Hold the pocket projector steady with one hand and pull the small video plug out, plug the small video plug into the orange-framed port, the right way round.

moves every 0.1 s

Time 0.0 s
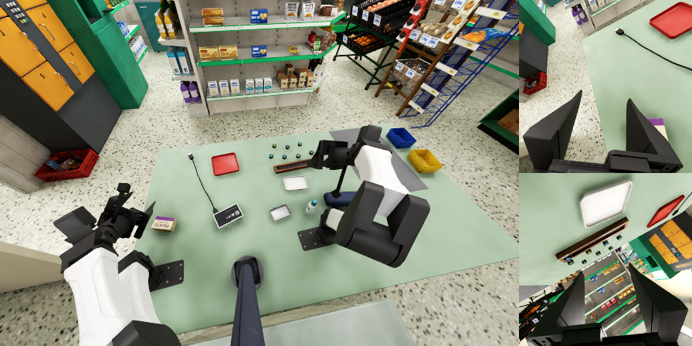C553 R555631361451557566413464465075 L399630323490558581585547476075

hold
R496493498497500503500 L504499501498504501500
R489483494493500507500 L512498502494511502494
R478472490487501512500 L520495504489519503500
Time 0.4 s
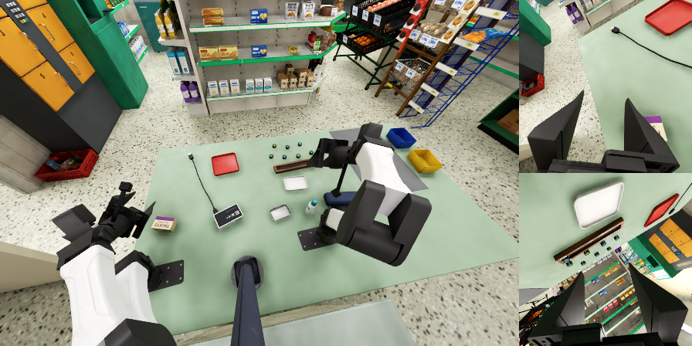C553 R553628360448558563415459468075 L401630323495562579582547468069

R466465485481501516500 L527492506486527504496
R458466481476501519500 L531493506484531505500
R455471479472502519500 L532495505484534505497
R455477478470503517500 L533498504484535505500
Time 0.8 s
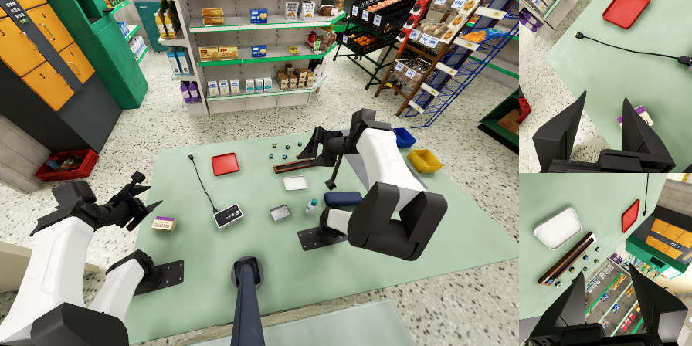C553 R539617354436561547426434485075 L411628325517575564561542433062

R456483479469503515500 L532500504485536505496
R456490479469503512500 L532503503485537504500
R457497479468503510500 L531504502487537504497
R457504479467504507500 L531506502488537504500
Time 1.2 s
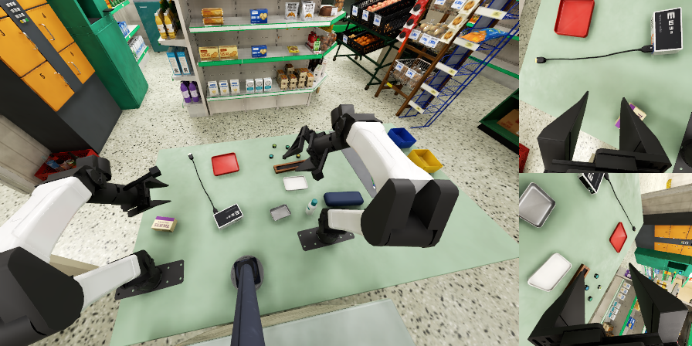C553 R524614347428565526437424514075 L422629327536585539525531408055

R457510479466504505500 L531508503488537504496
R457517478466504502500 L530511504488537503500
R457523476466505500500 L529514503488537502497
R457527476466505497500 L529516502488538502500
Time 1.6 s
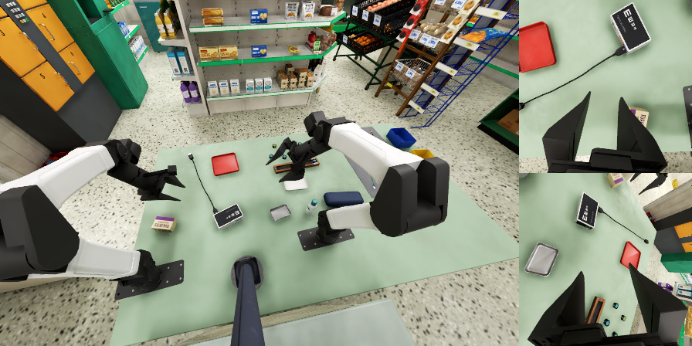C553 R508620340427568503441435547075 L432633328544590508482518403048

R458530476466505494500 L530518501489538501497
R459533475467506491500 L530520501489538500500
R460535473468506489500 L530522500489538499497
R462537473470506487500 L527523500489536499500
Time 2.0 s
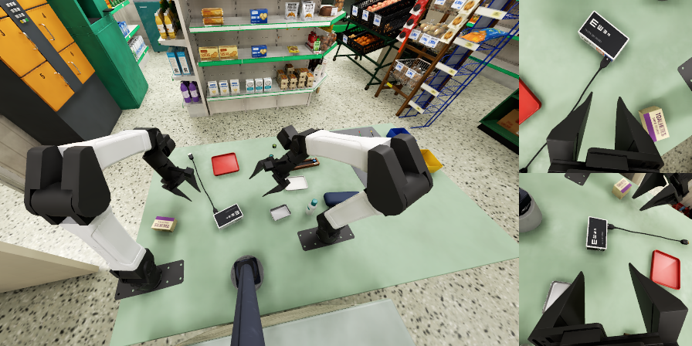C553 R494630331433572480440464571075 L443640329541589478441507420042

R464539475473506486500 L524521499489533499500
R469537477478505486500 L520519500490528499500
R476531480482504488500 L516516500492523499500
R483522485487503490500 L511512500494517499500
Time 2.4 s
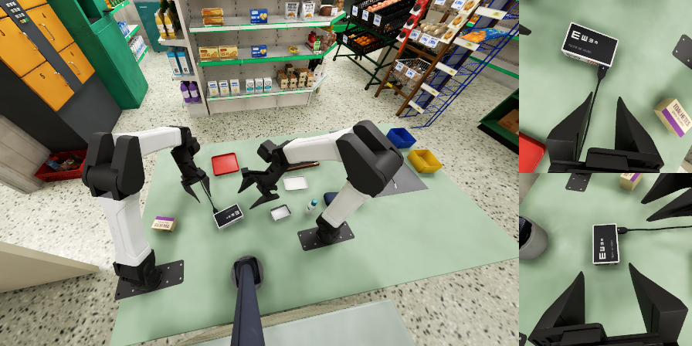C553 R484641324442574465441492580075 L449646329532585457419501442042

R489516489491502493500 L508508499496512499497
R493509494495501495500 L505505499497507500497
R496504498 L502503499498504500500
hold
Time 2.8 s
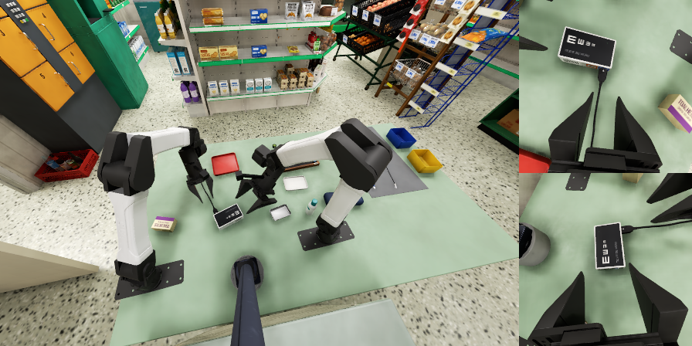C553 R482644322446574461442500581075 L451647329529583452414500448039

hold
hold
R495503499500500501500 L504503497503501501500
R492506496499500501500 L508506493507500502500
R489511495500500502500 L512510489510500503500
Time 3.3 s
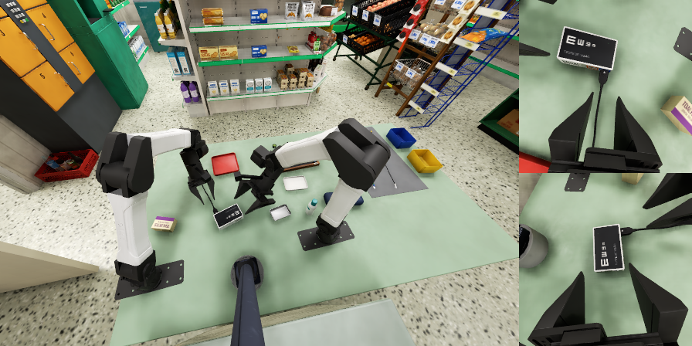C553 R480645321445574461442499581075 L453649328528585456414501449039

R488515493 L514512487512500504497
R487517492500500501500 L514515487512500504500
R488518493500500501500 L513516488511500504500
R491516494 L508515490508500503500
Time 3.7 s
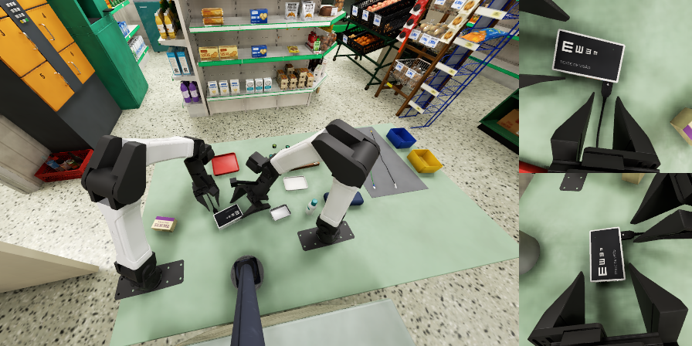C553 R475650319443573461442498581075 L457654323524591467414504449036

R495513496 L505512493
R498509497 L502507496
L501503498501500500497
L500500500501500500497
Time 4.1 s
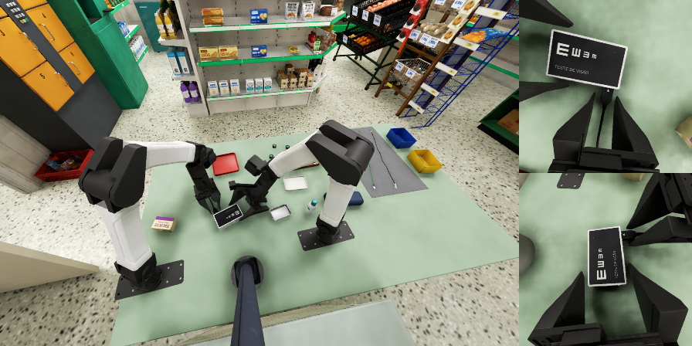C553 R474653319443572461442497581075 L458656322523592469414505449033

hold
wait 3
R501505501500500500493 L502500498501500500497
R501506502499500501487 L503500496501500499495
L502500496
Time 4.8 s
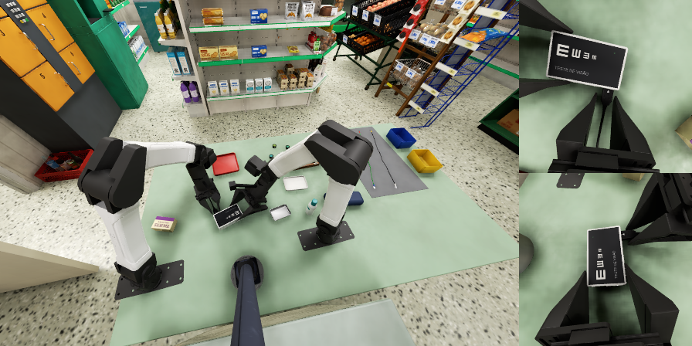C553 R474653319442572461442497581063 L458656321524592469414505449028

R501505500500500500490 L502500497
R501505500500500499490
R504508501500501497490 L501499498500500499492
R514523501502502490500 L501499499
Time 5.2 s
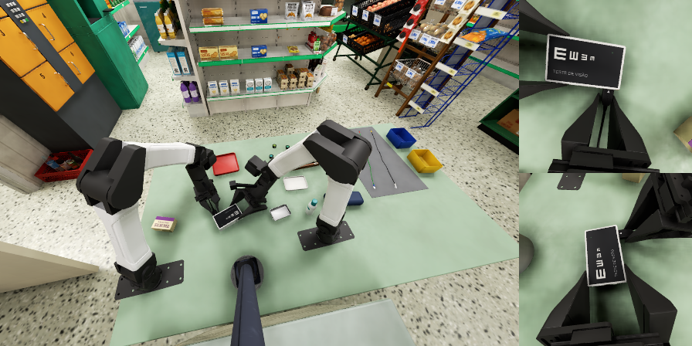C553 R474653319442571461442497581060 L458657320523592469414504449020

R525540501504503481500 L504499501501500498488
R539555501505505472500 L503499501
R553568501507506463500
R567581501509506454500
R579591501511506447500
R582593501511506446500
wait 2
R595593493511502441500 L500503519509499501500
R610598483509499435500 L496508535517498503500
R626601475508496428500 L491509552524498505500
R640603469507493423500 L487509568531498507500
R644603465506492422500 L483509580536497509500
R645602463505491421500 L479509590540496511500
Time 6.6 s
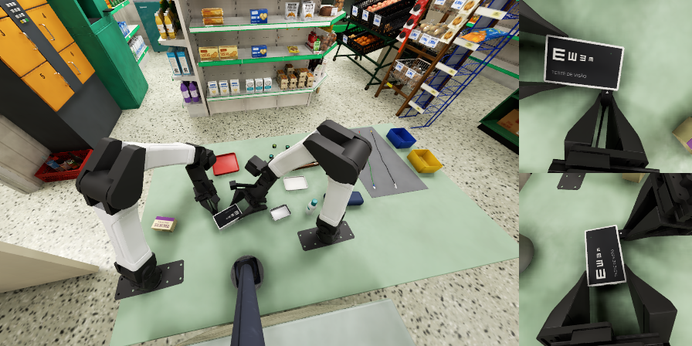C553 R476656317446573459441501581060 L457657321522593471414504449016

L476509597543496512500
R645603465506492422500 L474509601545495512500
R645603466507492422500 L478509593
R641603468507493423500 L490505555523497506500
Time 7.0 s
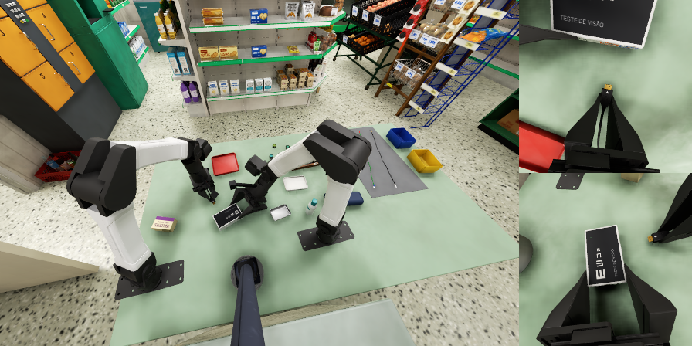C553 R476656318446574459441501581060 L451658340515599499416512448016

R628601476508496429500 L505505511503500499500
R613598485510500435500 L511504477486500494500
R598593494511503441500 L517499457474498490500
R585589501512505447500 L518494448468498489500
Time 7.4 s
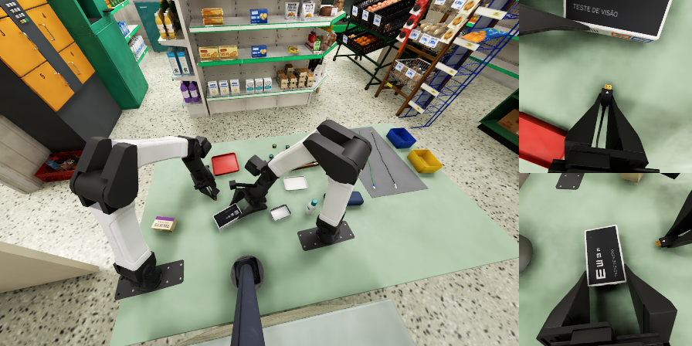C553 R476656318445573460442501581060 L454658337521598492417513446016

R582588501512505448500 L517494460475498492500
L516497479
L514497494
L510498497
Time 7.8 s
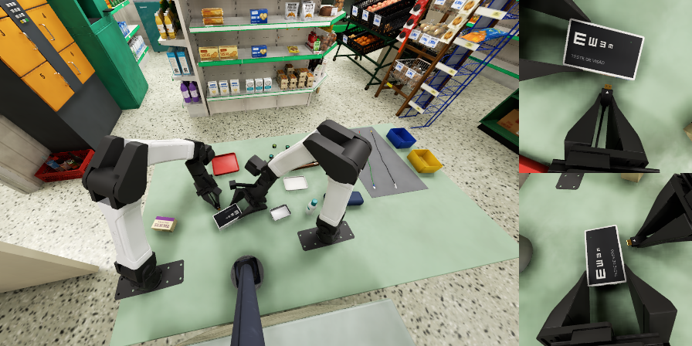C553 R476656319445573460442500582060 L459656327527592472418507443016

R582588500512505448500 L507499496
L505499497
L503499497
L502499497
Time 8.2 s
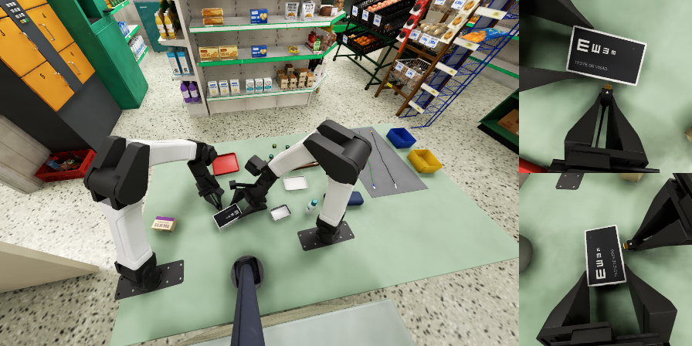C553 R476656319445573461442500582060 L461656326527592471418506443016

hold
L502498499501500499500
L502498499
hold
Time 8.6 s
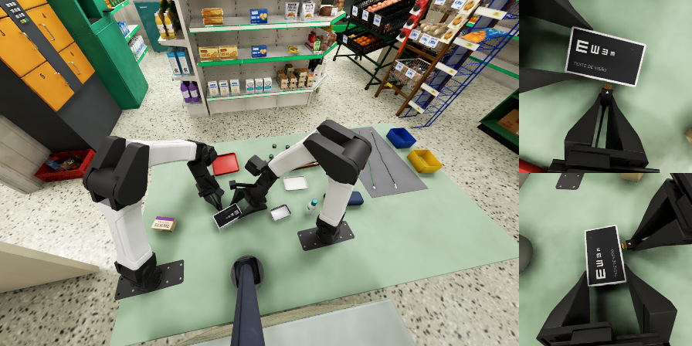C553 R476656319445573461442500582060 L461656326527592472418507443016

hold
L502500499500501501500
L502500498499501502500
L502500499500501501500
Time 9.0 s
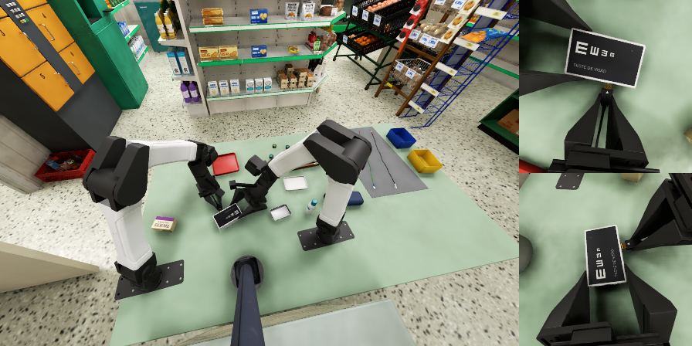C553 R476656319445573461442500582060 L461656325526592471417506444016

L502499499
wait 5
L501500499499500500500
L501501498498500500500
L502500498
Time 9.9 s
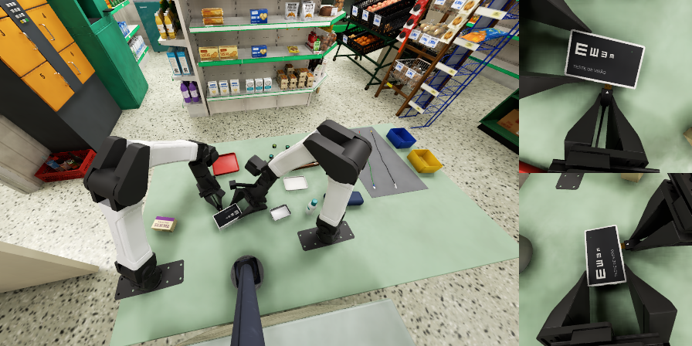C553 R476656319445573461442500582060 L461657325526592471417505444016

R581588501 L502498497
R577588508514507449500 L503496491496500499500
R573587515517509450500 L505494484493500498500
R571587519518510451500 L508493483492500497500
R570588521518511452500 L511492483492499495500
R569587522 L514490487493499493500
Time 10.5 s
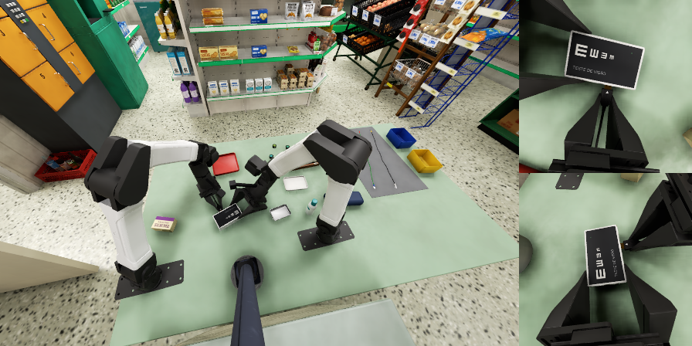C553 R475656319444574461443500582060 L462656325526592470417505444016

R569587522 L517489491495498492500
R570588521 L519489492495498491500
R568586524519512452500 L520488490
R563585533522515454500 L518486477489499491500
R557584544525518456500 L517482462482500492500
R552584553527521457500 L518478449476500493500
R546581563530524460500 L521472437471500493500
R538574574534526463500 L522466431466500493500
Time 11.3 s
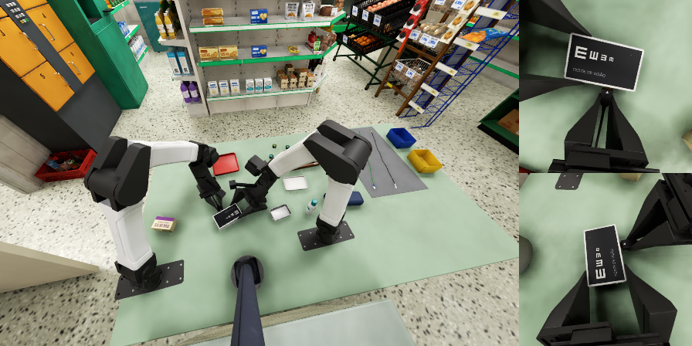C553 R475655320443574463444499583060 L463656323527591469418505443016

R532570584537528467500 L524461426462500492500
R526565591539529470500 L523457425460498492500
R520560597541530473500 L525453421457498491500
R516555602542531475500 L526451418455497491500
R513552605543532477500 L526449416453497491500
R512552606 L526449416
R515554602542532475500 L525451419455497491500
R530567580536528468500 L520463434464498493500
R547579555528522459500 L515475452475500494500
R562585530521515454500 L509486472486500497500
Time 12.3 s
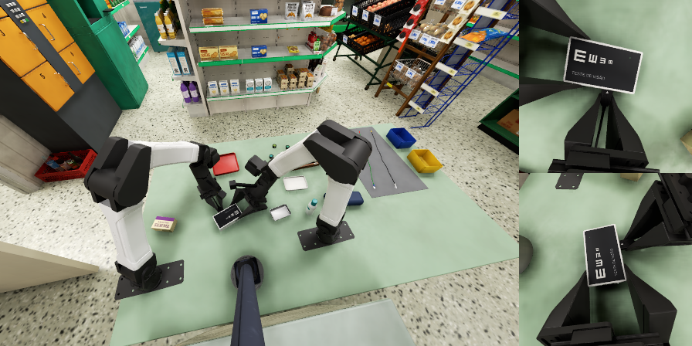C553 R475655320443573462444499583060 L463656322526591468417504444016

R576589508514508449500 L504495492497500499500
R592593494511504442500 L500500510506500501500
R605596485509500438500 L496504524513499503500
R606594485510500437500 L496504527513499503500
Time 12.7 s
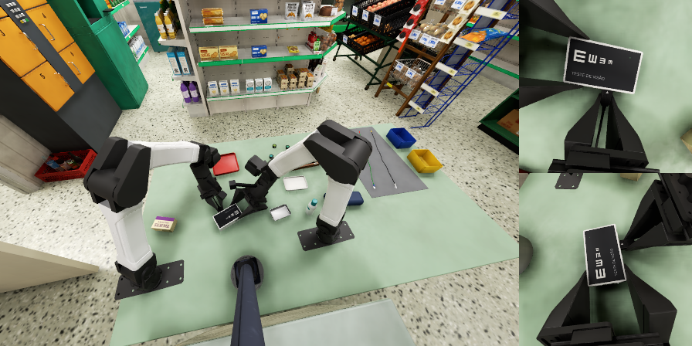C553 R476656318445574461443501582060 L462657324524593471417504444016

R603592487510500439500 L497503523511499502500
R594590494511502444500 L502500511505500500500
R583586499512504448500 L505497500500500498500
R581586500512504449500 L505497498500500498500
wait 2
R565573502510504458500 L503498501500500499510
R550560504508504467500 L503498500500500499518
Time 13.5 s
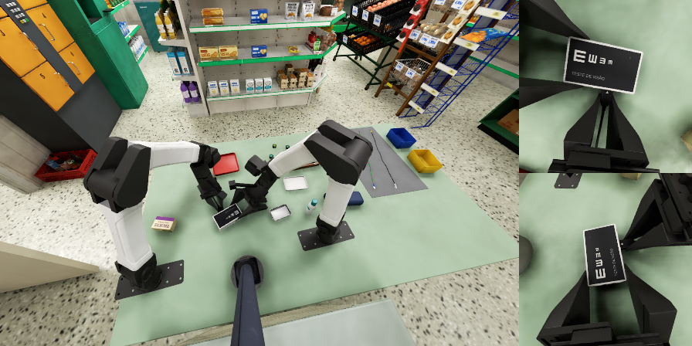C553 R476655319445574461443500582060 L463656323525592470417504444025

R537548503506503476500
R526535501503502484500 L503496501500499499503
R513518500502501493500 L502489504
R504503499500499499515 L500479506501500499505
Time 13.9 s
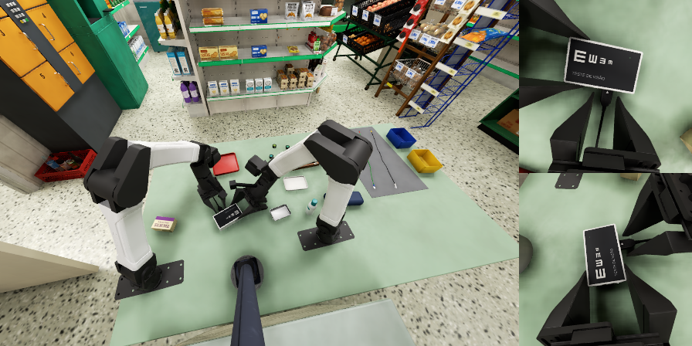C553 R475654320442572462443498582060 L463656324525592470417504444037

R502501498500499501500 L498467507503500501500
R502502499 L495458509506500502506
L492454512508499504500
R502501501 L490454514509499506500
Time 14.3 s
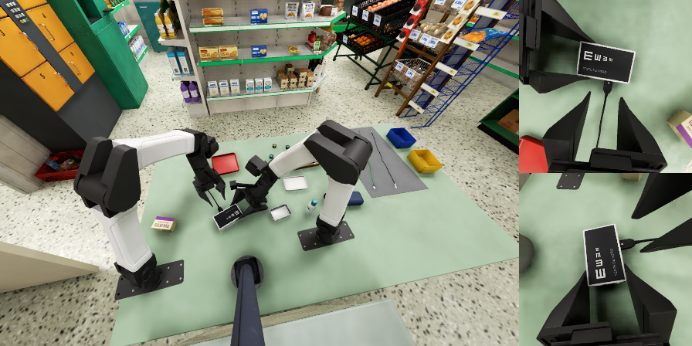C553 R475653319442571461443498582066 L461643327523594475417505444048

R505493502 L491461513509499506500
R508482504 L492471510507499505500
R512469508 L494482506
R515460511 L497491503502500502503
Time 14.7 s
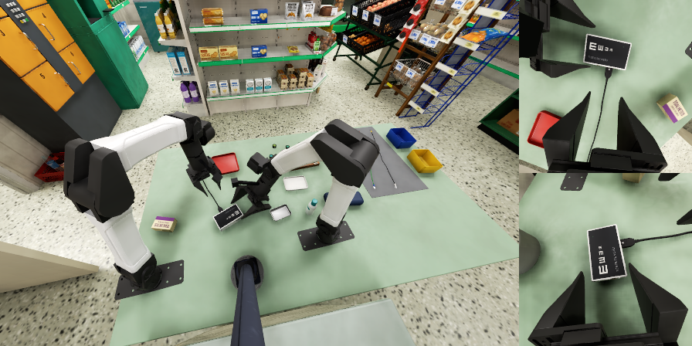C553 R477649320443572461442498582075 L459633330517597483417504444048

R519455512 L499495501
R520455512
R518463510
R514473508
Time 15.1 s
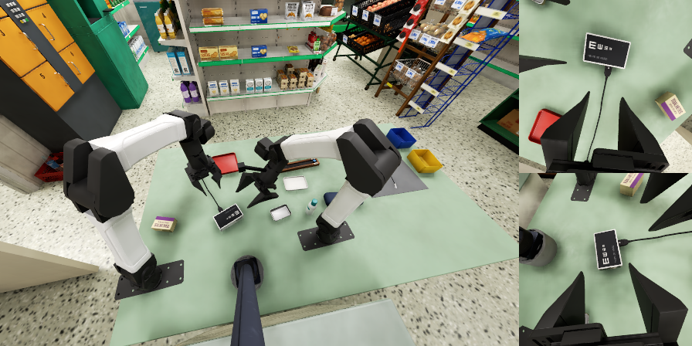C553 R484635324443572461442498582075 L459632330516597483417504444051

R508484504
hold
hold
hold
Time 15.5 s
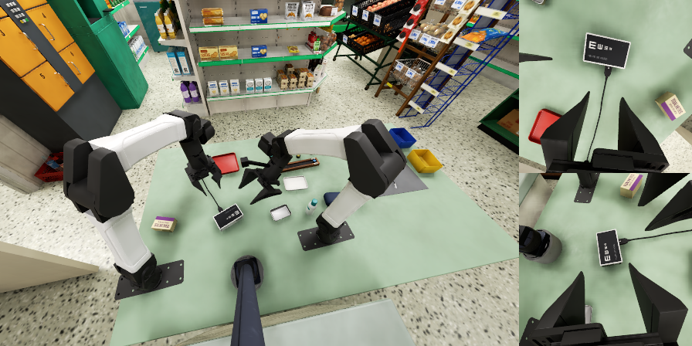C553 R486632325443572461442499582075 L459632330516597483417504444051

hold
hold
hold
hold
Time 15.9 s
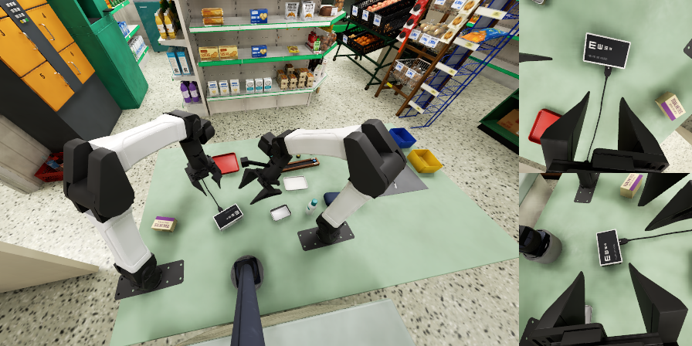C553 R486632325443572461442499582075 L459632330516597483417504444051

hold
hold
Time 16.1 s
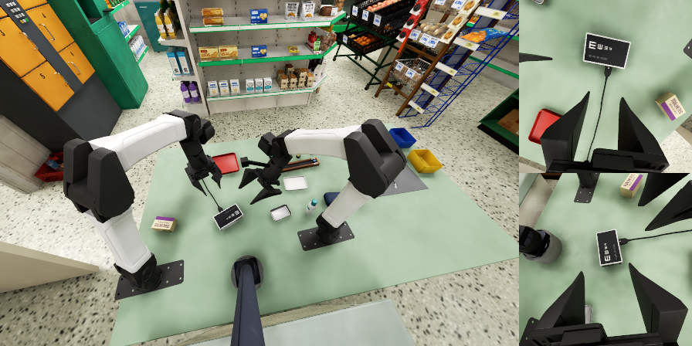C553 R486632325443572461442499582075 L459632330516597483417504444051

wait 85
R500496501
hold
hold
hold
hold
hold
hold
hold
hold
hold
hold
hold
hold
hold
hold
hold
hold
hold
hold
hold
hold
hold
hold
hold
hold
hold
hold
hold
hold
hold
hold
hold
hold
hold
hold
hold
hold
hold
hold
hold
hold
hold
hold
hold
hold
hold
hold
hold
hold
hold
hold
hold
hold
hold
hold
hold
hold
hold
hold
done
